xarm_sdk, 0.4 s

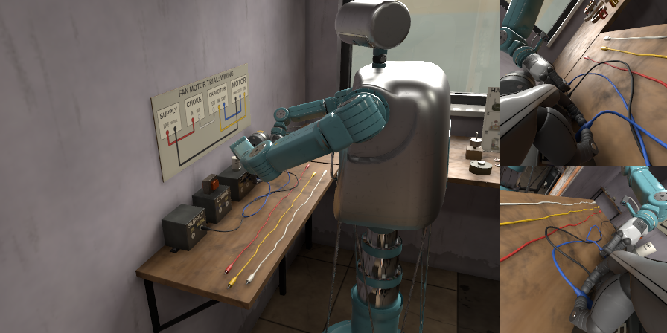R 487 -280 31, 10 6 -99, -7 100 6, 1, tips 18 35 106, 19 56 108, 7 45 62. L 487 -122 32, 11 -10 -99, 8 99 -10, 1, tips 19 -35 106, 19 -56 108, 7 -45 62. Base. Camera -126 1177 699, 41 -83 -38, -90 -43 -5
right.set_servo_cartesian([486.6, -279.8, 30.8, 176.8, 5.8, -176.1])
right.set_gripper_position(10)
right.move_thumb(18.0, 34.6, 106.0)
right.move_index(18.6, 56.3, 107.6)
right.move_middle(6.7, 45.4, 62.5)
left.set_servo_cartesian([487.3, -122.1, 32.1, -174.4, 6.6, 176.2])
left.set_gripper_position(5)
left.move_thumb(18.8, -35.2, 106.1)
left.move_index(18.8, -56.5, 108.0)
left.move_middle(6.6, -44.9, 62.1)
base.move(0.0, 0.0, 0.0)

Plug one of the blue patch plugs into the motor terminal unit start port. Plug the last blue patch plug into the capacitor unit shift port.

right.set_servo_cartesian([489.6, -279.3, 30.8, 176.8, 5.9, -176.2])
right.set_gripper_position(2)
right.move_thumb(19.0, 49.2, 97.4)
right.move_index(21.6, 43.2, 99.1)
right.move_middle(6.7, 45.4, 62.4)
left.set_servo_cartesian([489.8, -121.6, 31.6, -174.4, 6.7, 176.3])
left.set_gripper_position(0)
left.move_thumb(19.8, -49.7, 98.6)
left.move_index(21.5, -43.0, 99.4)
left.move_middle(6.6, -44.9, 63.1)
base.move(0.1, 0.0, 0.0)
